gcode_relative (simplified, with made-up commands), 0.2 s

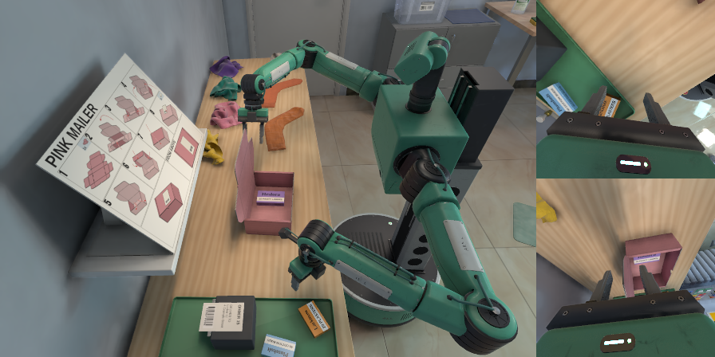R 616 -35 989, 2 42 -91, -100 2 -2, 50. L 417 479 882, 9 -3 -100, -72 -69 -4, 69. Base. Camera 448 939 1734, 9 -71 -70, -100 -7 -5

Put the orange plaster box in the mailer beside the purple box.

T2 G91 G1 X-13.5 Y44.3 Z-10.6 A0.8 B2.3 C-6.1 S69.1
